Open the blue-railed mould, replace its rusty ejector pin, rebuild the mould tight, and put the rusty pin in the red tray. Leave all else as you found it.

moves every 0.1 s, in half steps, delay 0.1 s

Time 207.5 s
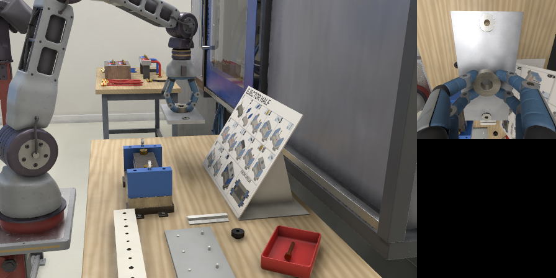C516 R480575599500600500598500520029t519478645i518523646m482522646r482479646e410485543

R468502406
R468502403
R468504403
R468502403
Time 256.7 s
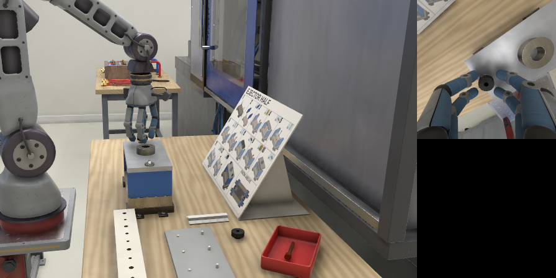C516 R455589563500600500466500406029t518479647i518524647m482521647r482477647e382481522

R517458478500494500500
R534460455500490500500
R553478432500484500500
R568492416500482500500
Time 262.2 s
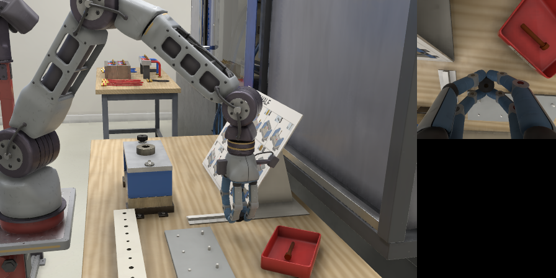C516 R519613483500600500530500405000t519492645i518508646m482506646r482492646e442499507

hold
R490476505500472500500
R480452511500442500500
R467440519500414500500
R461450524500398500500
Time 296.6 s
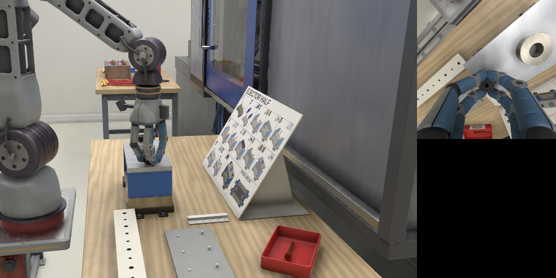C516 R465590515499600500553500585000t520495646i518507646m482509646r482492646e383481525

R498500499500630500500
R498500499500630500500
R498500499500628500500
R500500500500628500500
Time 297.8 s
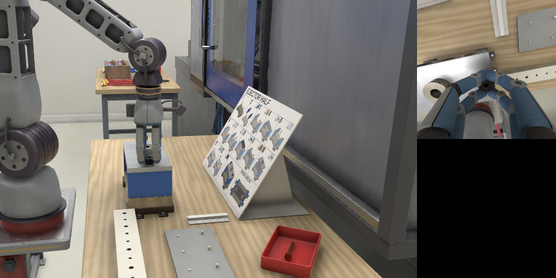C516 R466590514499600500491500400000t520496645i518504645m482508646r482494646e383481525

R499498502500580500500
Rr500514493
Rt499509496
hold
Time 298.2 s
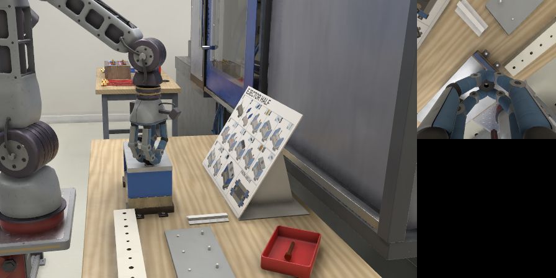C516 R466590515500600500448500415000t520496645i518503645m482507646r482495645e383481525

hold
R500498500500550500500
R500498500500590500500
R500498500500578500500
hold
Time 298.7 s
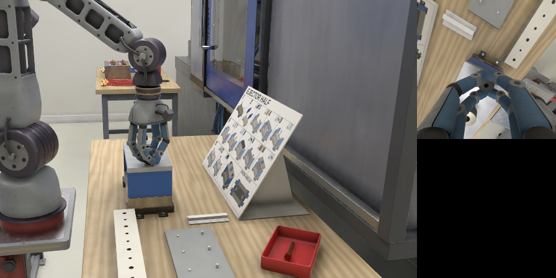C516 R466590514500600500421500439000t520496646i518502645m482507646r482496645e383481525

hold
hold
Ri500487494r500513494
hold
R500496500r500513493
R500496500t498510495i500487493r500514493
Rm500483493
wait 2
Rt499506497i500492495m500488494r500509495
Rt499488500i500511500m500507499r500490500
Rt499469502i500533502m500528501r500469502
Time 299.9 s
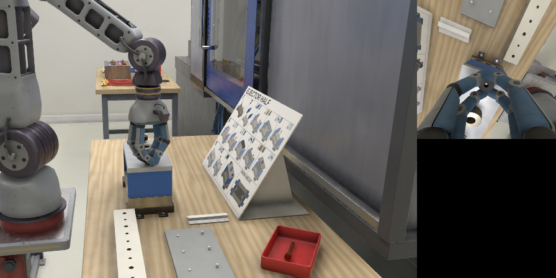C516 R466590514500600500417500444000t520496646i518502645m482507646r482496646e383481525

Rt499464502i500541502m500535501r500461502
Rt499471500i500546502m500534500r500457502
Rt499487499i500523499m500517499r500479499
Ri500507499m500506499r500494499
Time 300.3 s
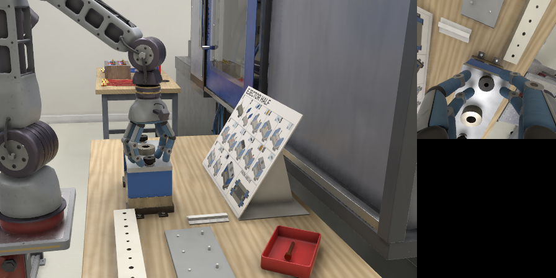C516 R466589515500600500417500444059t519461648i518537647m482538647r482463648e383481525

R500498500i500499500
R499490502i500497500m500499500r500502500
R499478502
R500458500
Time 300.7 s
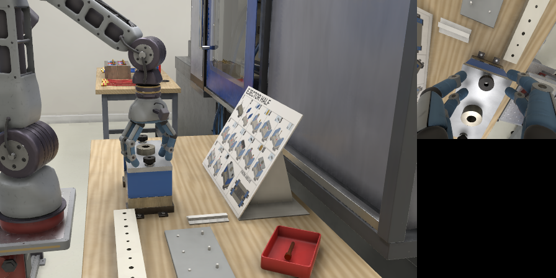C516 R465589515500600500417500445071t518457647i518544646m482544646r482456647e382481525

R500438500
R498414499
R498400499
R498398499
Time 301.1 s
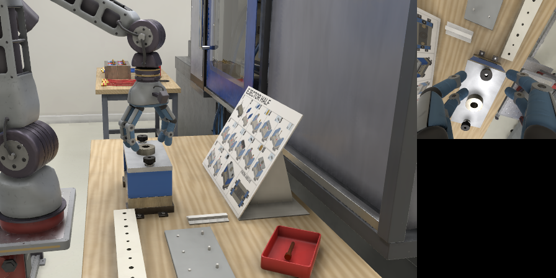C516 R465577515500600500417500445070t518457647i518543646m482543647r482456647e377481526

R499412502
R499444502
hold
hold
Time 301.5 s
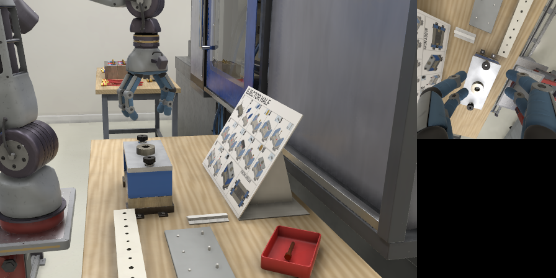C516 R465559515500600500417500445070t518457647i518543646m482543647r482456647e372482526

hold
hold
hold
R501504498
hold
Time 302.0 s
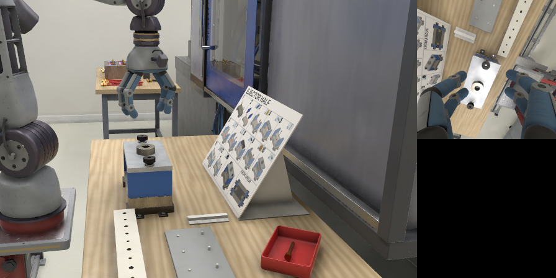C516 R465559515500600500417500445070t518457647i518543646m482543647r482456647e372482526

hold
hold
hold
hold
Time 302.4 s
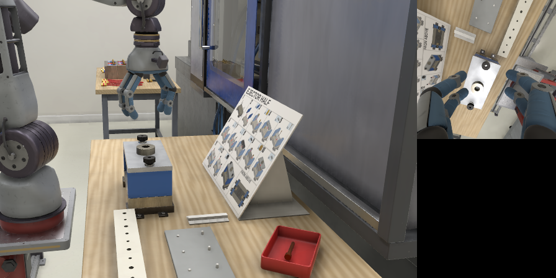C516 R465560514500600500417500445070t518457647i518543646m482543647r482456647e373482526

hold
hold
hold
hold
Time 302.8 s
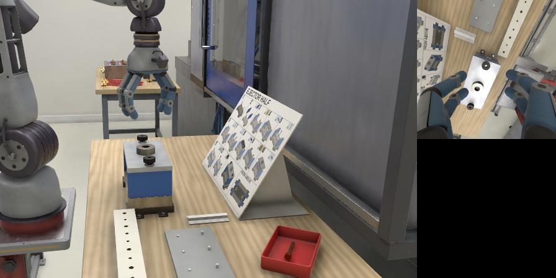C516 R465560514500600500417500445070t518457647i518543646m482543647r482456647e373482526

hold
hold
hold
hold
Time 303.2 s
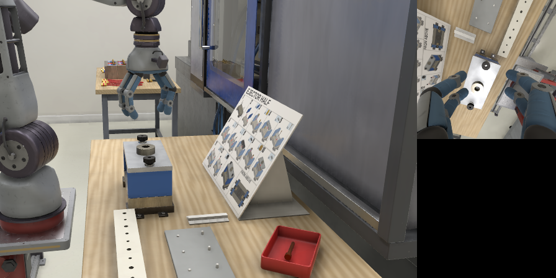C516 R465560514500600500417500445070t518457647i518543646m482543647r482456647e373482526

done
